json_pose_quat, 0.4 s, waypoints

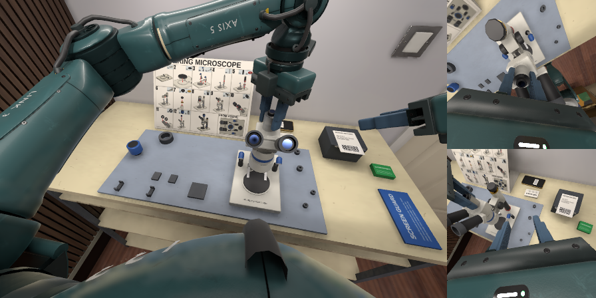R 413 -226 1156, 61 36 -71, 51 -86 0, 48. L 440 -36 1113, 1 0 -100, -74 -67 0, 29. Base. Head 10 46. Camera 109 14 1347, 68 12 -72, 17 -99 0
{"right": {"position": [0.413, -0.226, 1.156], "rotation": [0.102, -0.890, -0.247, -0.369], "gripper": 0.048}, "left": {"position": [0.440, -0.036, 1.113], "rotation": [0.001, -0.915, 0.404, -0.003], "gripper": 0.029}, "base": [0.000, 0.000, 0.000], "head": [0.173, 0.802]}

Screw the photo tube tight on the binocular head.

{"left": {"position": [0.440, -0.037, 1.113], "rotation": [0.000, -0.911, 0.413, -0.003], "gripper": 0.045}, "head": [0.171, 0.801]}
